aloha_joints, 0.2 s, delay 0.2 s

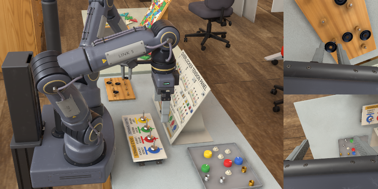R joints -50 -16 -38 90 -31 106 6, 300 -349 1270, 0 0 -100, 0 100 0, 110. L joints 48 24 -12 101 -9 39 8, 278 558 920, 0 0 -100, -86 51 0, 29. Torso joints 578. Base. Camera 118 -1280 1839, 12 87 -49, 99 -12 1
[0.830, 0.415, -0.202, 1.756, -0.164, 0.681, 0.145, 0.27, -0.875, -0.280, -0.667, 1.570, -0.534, 1.842, 0.100, 1.00, 0.578, 0.000, 0.000, 0.000]

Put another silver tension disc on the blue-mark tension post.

[0.606, 0.255, -0.214, 2.023, -0.322, 0.633, 0.308, 0.19, -0.875, -0.281, -0.667, 1.570, -0.534, 1.842, 0.100, 1.00, 0.578, 0.000, 0.000, 0.000]
